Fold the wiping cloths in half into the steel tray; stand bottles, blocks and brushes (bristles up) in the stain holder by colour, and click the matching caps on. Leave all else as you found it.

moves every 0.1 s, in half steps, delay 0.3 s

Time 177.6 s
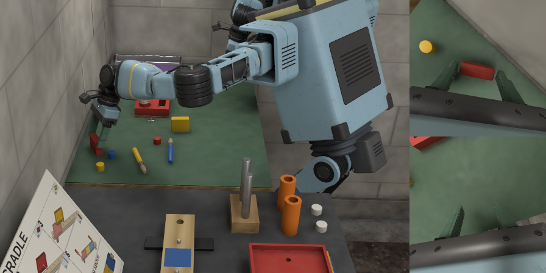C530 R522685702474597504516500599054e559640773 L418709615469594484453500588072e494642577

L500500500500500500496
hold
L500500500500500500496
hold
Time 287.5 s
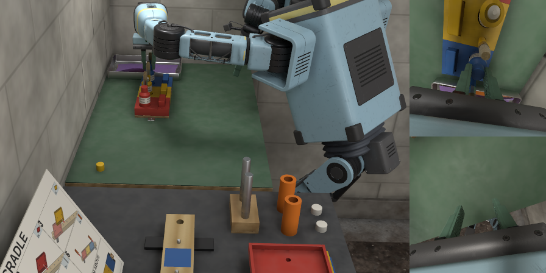C530 R532686703474597504516500599054e571637773 L451694726500600500400500501022e474639651

L500504500
hold
L500500500500500500515
L500500500
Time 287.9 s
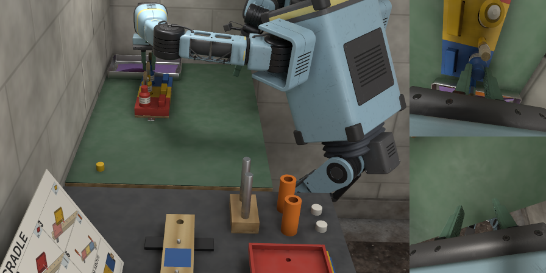C530 R532686703474597504516500599054e571637773 L451694726500600500400500501022e474640651

hold
hold
hold
hold
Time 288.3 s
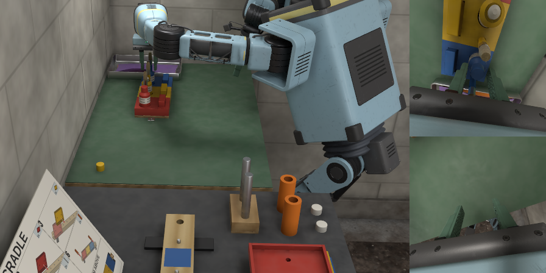C530 R532686703474597504516500599054e571637773 L451694726500600500400500501038e474640651

L500492500
L500482500
L500466500500500500503
L500454500
L500446500
L499444496
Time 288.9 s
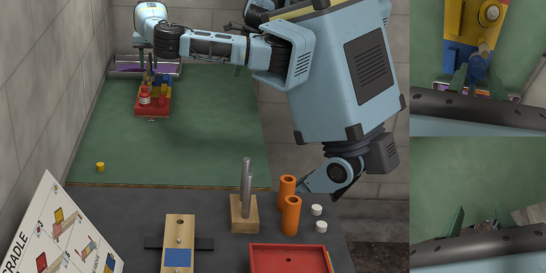C530 R532686703474597504516500599054e571637773 L451692726500600500400500501038e474639651

L499456477
L499470452
L497486427
L496494413
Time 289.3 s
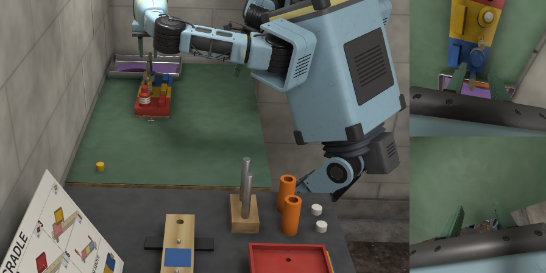C530 R532686703474597504516500599054e571637773 L451680725500600501400500501040e474634651

L495500406
L498500405
L498500405
L495500406e517500418
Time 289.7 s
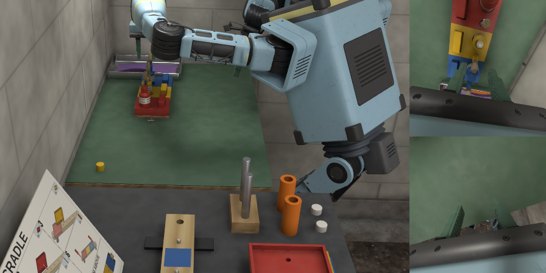C530 R532686703474597504516500599054e571637773 L450677709500600501400500501040e474634638

L496500404
L498498405
L493500406
L491504407498498500500
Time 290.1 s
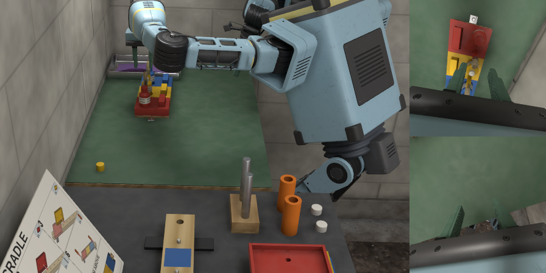C530 R532686703474597504516500599054e571637773 L449677688500600501400500501040e477635618

L487506408
L482508410
L478512409
L476514410
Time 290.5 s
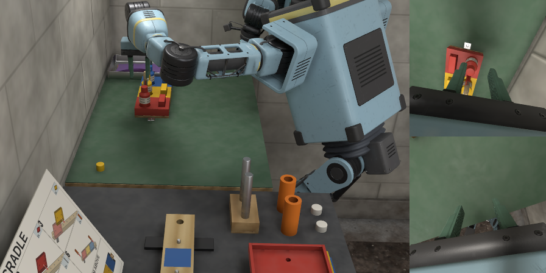C530 R532686703474597504516500599054e571638773 L448678667500600500400500500040e483638602

L474514412
L472516411
L471516413
L471516413
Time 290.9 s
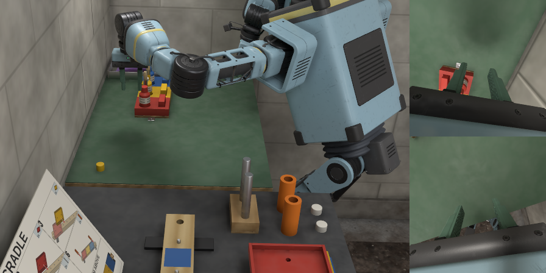C530 R532686703474597504516500599054e571638773 L443680647500600500400500500040e491641590

L472516411
L472516409
L472516411
L472516411
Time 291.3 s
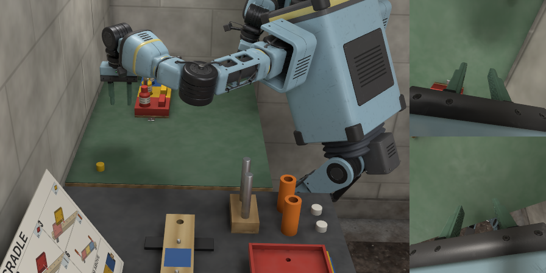C530 R532686703474597504516500599054e571638773 L436684628500600500400500500040e497643583

L472516411
L473516414
L477522425
L482530438
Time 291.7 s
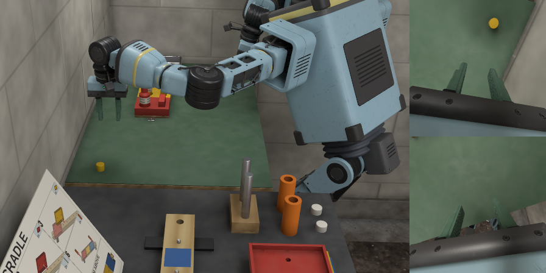C530 R532686703474597504516500599054e571638773 L430687609500600501400500500040e501644579

L489542458498502500500
Re500500498 L495552476e500510500
L499554487
L500548490
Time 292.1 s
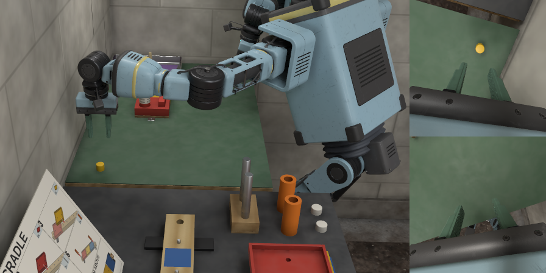C530 R532686703474597504516500599054e571638773 L425693593500600501400500500040e502644578

L502538490
L501524494
L500512498
hold
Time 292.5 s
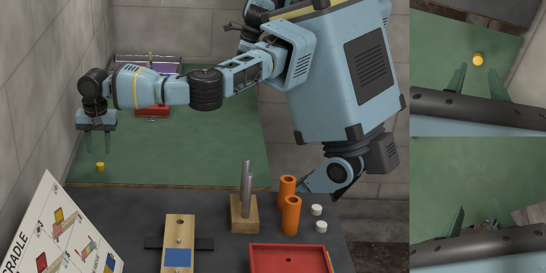C530 R532686703474597504516500599054e571638773 L425704590500600500400500501040e502645578

hold
hold
L500504500
L500510500
L500522502
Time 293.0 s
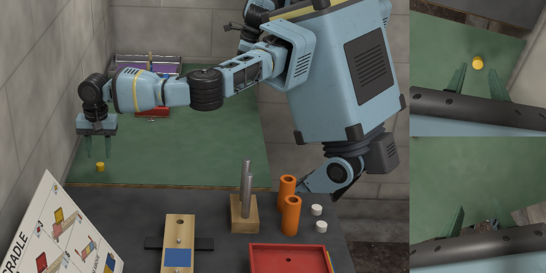C530 R532686703474597504516500599054e571638773 L425706590500600500400500501040e502645578

L500530502
L498532501
L500532500
L500524500
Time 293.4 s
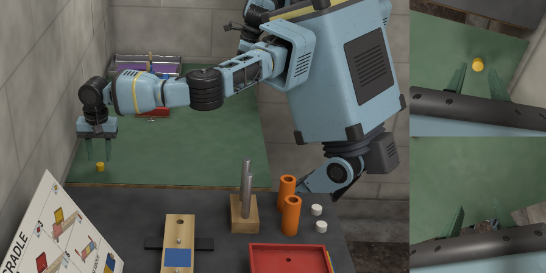C530 R532686703474597504516500599054e571638773 L425710590500600500400500501040e502645579

L500514500
L500506500
L500502500
hold
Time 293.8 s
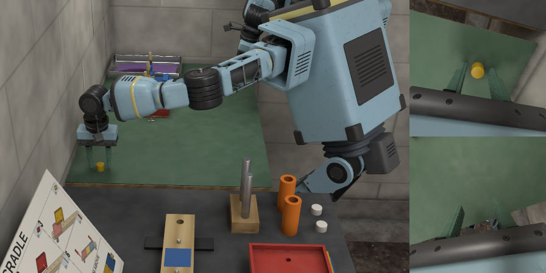C530 R532686703474597504516500599054e571638773 L425716590500600500400500501040e500645579

hold
L500500500500500500460
hold
hold
hold
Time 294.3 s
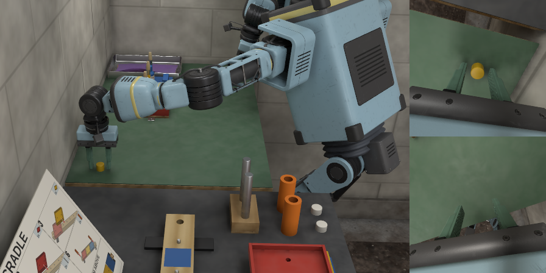C530 R532686703474597504516500599054e571638773 L425716590500600500400500501038e500645580

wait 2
L500490500
L500478500
L501460502
L503446505
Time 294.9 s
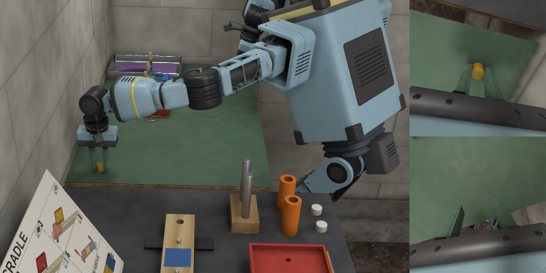C530 R532686703474597504516500599054e571638773 L425716590500600500400500501023e500645580

L501438504
L503434507
L504438517
L507446530
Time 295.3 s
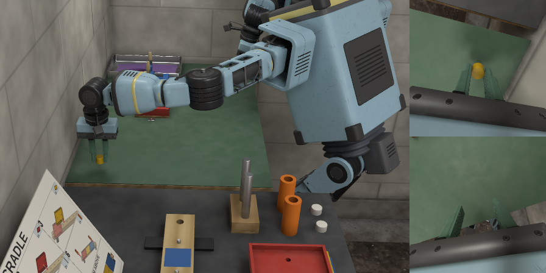C530 R532686703474597504516500599054e571638773 L425708590500600500400500501023e502645578

L512458552e498502500
L516466570e496504501
L518472582e492500506
L520474589e487496511
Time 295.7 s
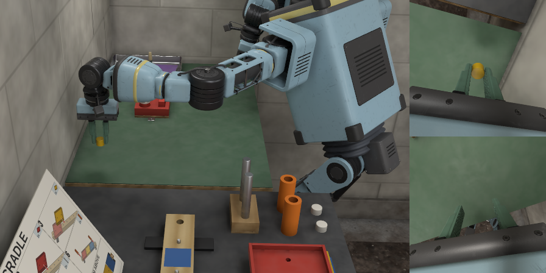C530 R532686703474597504516500599054e571638773 L426695594500600500400500501023e502644578

L522476589e484494515
L520476589502500500500e481494518
L520476589
L520476589
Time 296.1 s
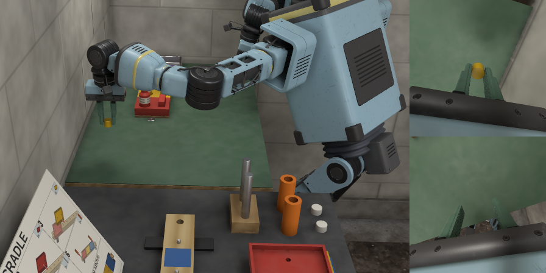C530 R532685703474597504516500599054e571638773 L431688611500600500400500501023e501644579

L520476589
L520476589
L520476589
L520476589
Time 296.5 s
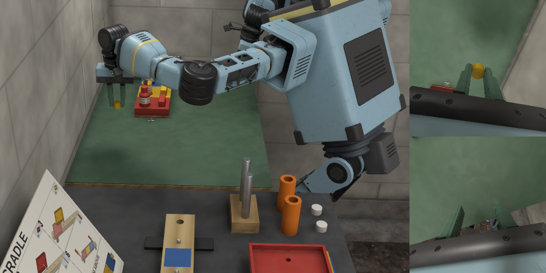C530 R532686703474597504516500599054e571638773 L435683630499600500400499501023e496643584

L520476589e467482544
L520478589e468480548
Re500496500 L520484589e469480552
L518492589
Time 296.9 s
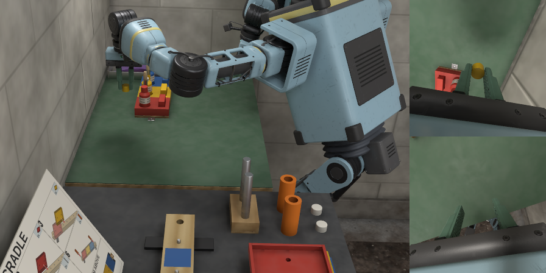C530 R532686703474597504516500599054e571638773 L440677650500600500400500501023e489641592

L516492588
L516496588
L519500587
L517500586
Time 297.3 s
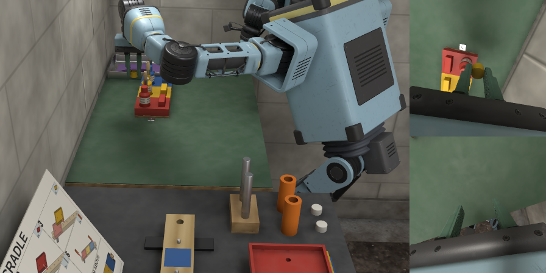C530 R532686703474597504516500599054e571637773 L444674669500600500400500501023e482636604

L515502584
L515506577e486488558
L511516558
L506524536
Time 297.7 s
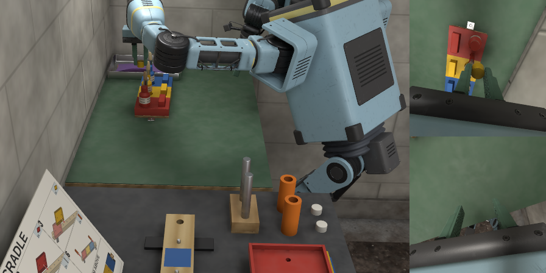C530 R532686703474597504516500599054e571637773 L448673688500600500400500501023e477634618

L502532517
L501538506
L501538502
L501536502
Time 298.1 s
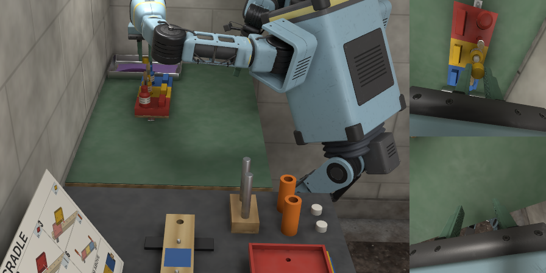C530 R532686703474597504516500599054e571637773 L451676702500600500400500501023e475633629

L500528502
L500518500
L500508500
hold
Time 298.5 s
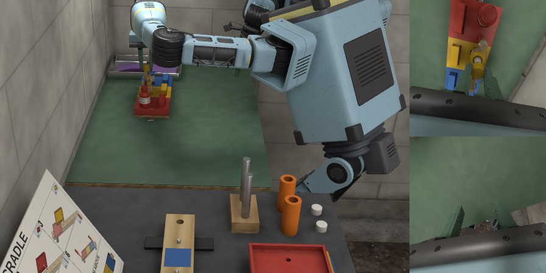C530 R532686703474597504516500599054e571637773 L451684703500600500400500501023e474637629

hold
hold
L500504500
L500508500
L500512498
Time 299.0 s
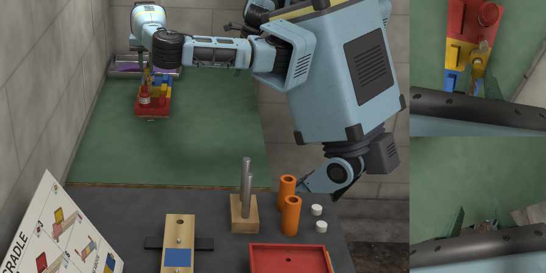C530 R532686703474597504516500599054e571637773 L451687703500600500400500501023e474638629

L500512498
L500510500
L500508502
L500506500
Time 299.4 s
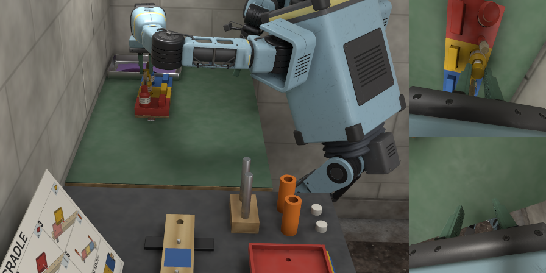C530 R532686703474597504516500599054e571637773 L451688703500600500400500501023e474638629

L500506500
L500506500
L500506500
L500504500
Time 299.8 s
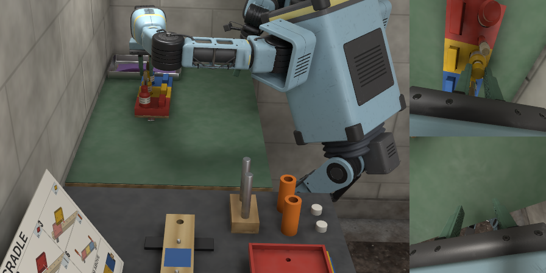C530 R532686703474597504516500599054e571637773 L451690703500600500400500501023e474639629

L500504500
L500506500
L500506500
L500506500
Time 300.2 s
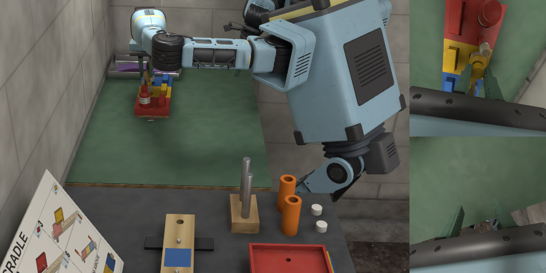C530 R532686703474597504516500599054e571637773 L451691703500600500400500501023e474639629

L500506500
L500506500
L500506500
L500506500
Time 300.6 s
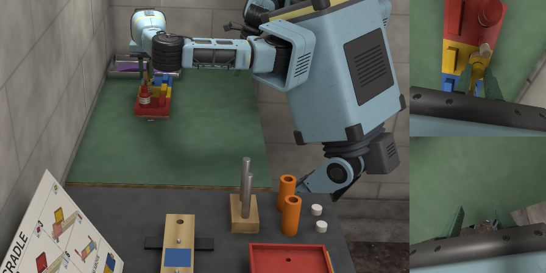C530 R532686703474597504516500599054e571637773 L451693703500600500400500501023e474640629

L500506500
L500506500
L500508500
L500500500
hold
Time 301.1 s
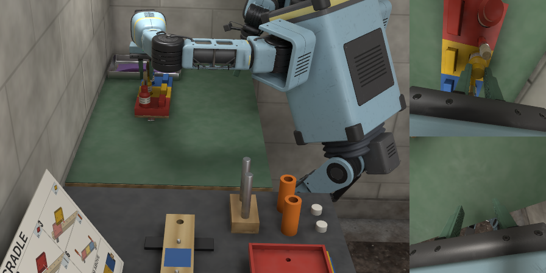C530 R532686703474597504516500599054e571637773 L451694703500600500400500501023e474640629

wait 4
L500504500
L500508500
L500514500
L500520500
L500524500
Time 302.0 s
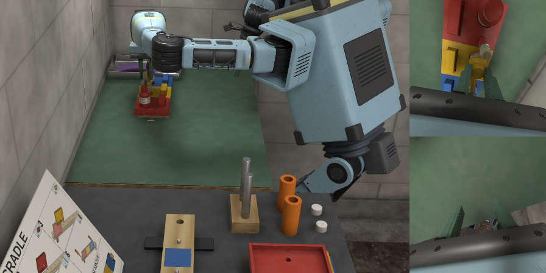C530 R532686703474597504516500599054e571637773 L451694703500600500400500501023e474640629

L500524498
L500524498
L500524498
L500526498
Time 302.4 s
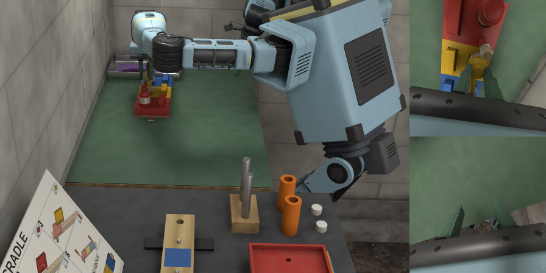C530 R532686703474597504516500599054e571637773 L451694703499600501400499501023e474641629

L500526498
L500526498
hold
L500526498
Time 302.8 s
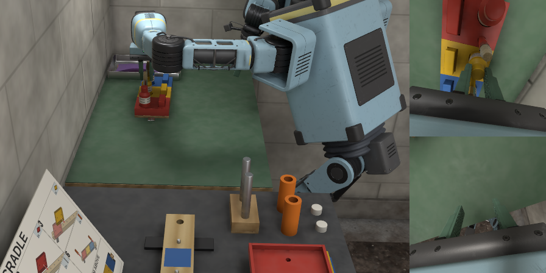C530 R532686703474597504516500599054e571637773 L451695703499600501400499501023e474641629

L500526498
L500526498
hold
hold
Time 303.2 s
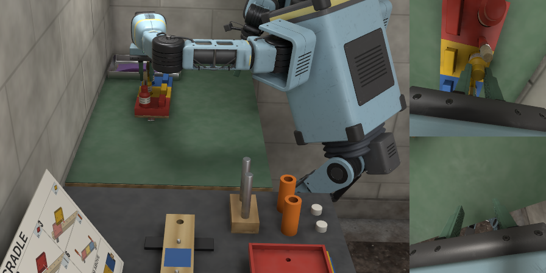C530 R532686703474597504516500599054e571637773 L451695703499600501400499501023e474641629

L498510500
L500514498
L500512498
L500508498
L500504498
L500500498
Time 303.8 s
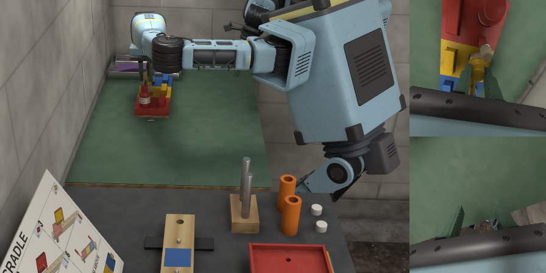C530 R532686703474597504516500599054e571637773 L451696703500600501400500501023e474641629

L500494498
L500490500
hold
hold
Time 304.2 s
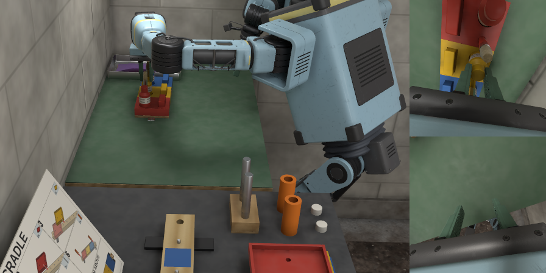C530 R532686703474597504516500599054e571637773 L451696703500600500400500501023e474641629

hold
L500502500
L500504500
L500506500
L500506500
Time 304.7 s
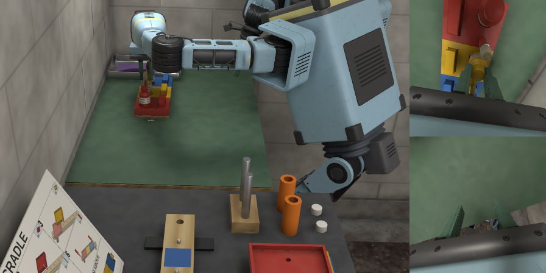C530 R532686703474597504516500599054e571637773 L451694703500600500400500501023e474641629

hold
L500500498500500500515
L500500498
hold
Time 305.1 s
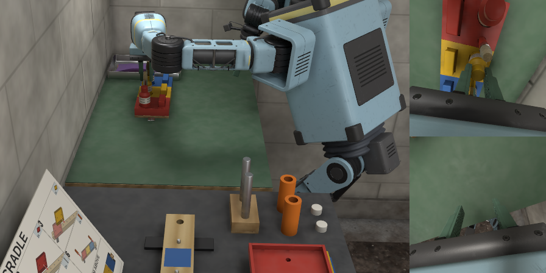C530 R532686703474597504516500599054e571637773 L451695703500600500400500501023e474641629

hold
hold
hold
L500494500
L500484500500500500503
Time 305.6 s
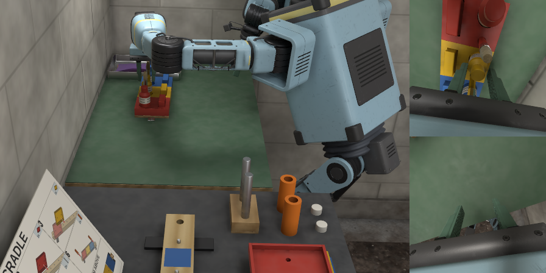C530 R532686703474597504516500599054e571637773 L451695703500600500400500501038e474641629

L500468502
L500456502
L500450500
L500448498500500500509
L501448494
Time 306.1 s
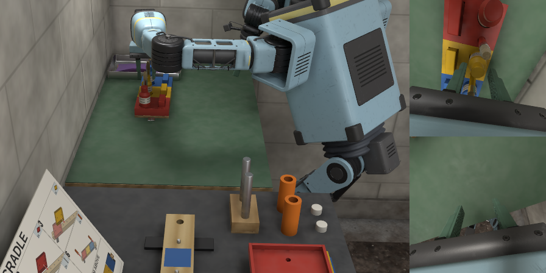C530 R532686703474597504516500599054e571637773 L451692703500600500400500501041e474640629

L504452484
L509460461
L516470440
L521476427
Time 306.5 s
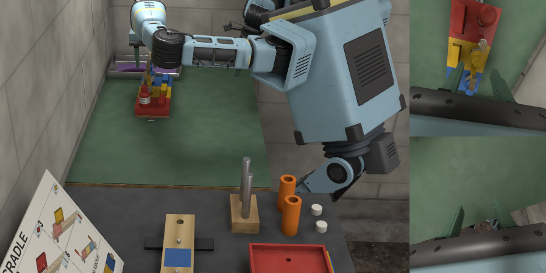C530 R532686703474597504516500599054e571637773 L451681702500600500400500501050e474637629

L524480425500500498510e519498428
L523484427e524500434
L523488429e527504437
L524494432498500500500
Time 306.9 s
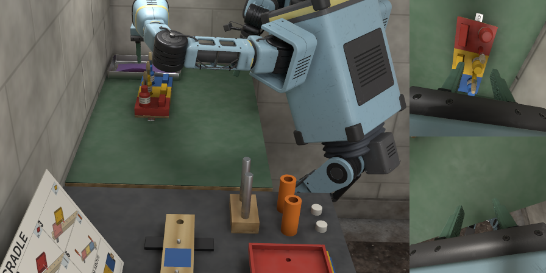C530 R532686703474597504516500599054e571637773 L454673691500600500400500501050e477635618

L524500434
L523502438
L525500438
L525500438
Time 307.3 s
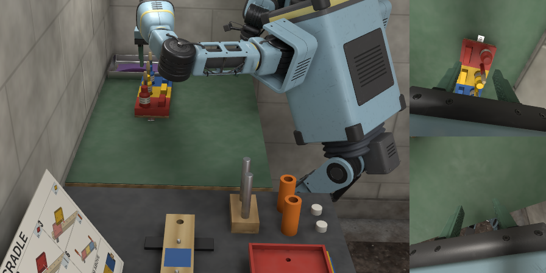C530 R532686703474597504516500599054e571637773 L459671675500600501400500501060e482636604

L523502438
L522502440
L521500445
L515500460
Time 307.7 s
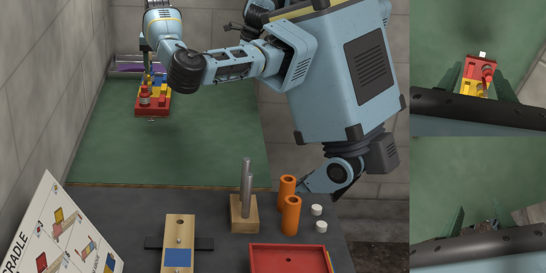C530 R532686703474597504516500599054e571637773 L464671661500600500400500501060e490639592

L510500476
hold
L500500498
hold
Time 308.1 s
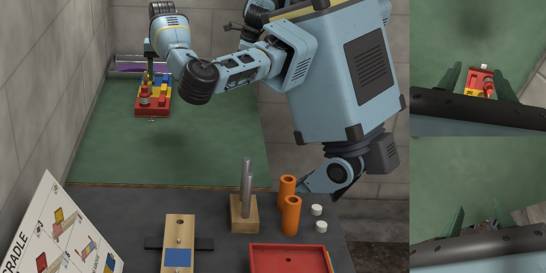C530 R532686703474597504516500599054e571637773 L469671650500600500400500501060e497642582

hold
hold
hold
hold
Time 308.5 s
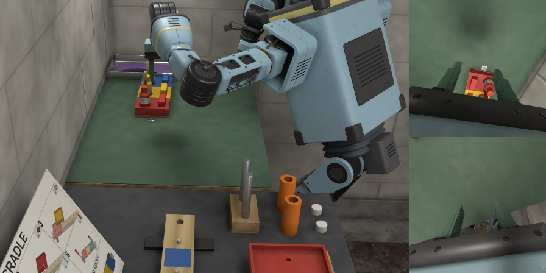C530 R532686703474597504516500599054e571637773 L469671648500600500400500501060e498643581

hold
hold
hold
hold
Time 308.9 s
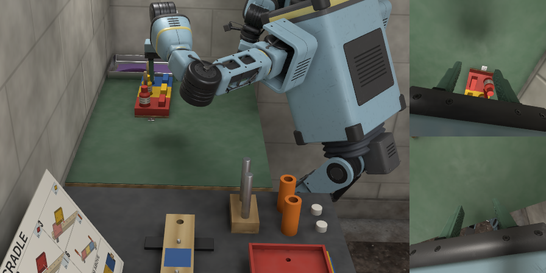C530 R532686703474597504516500599054e571637773 L469671648500600500400500501060e498643581

hold
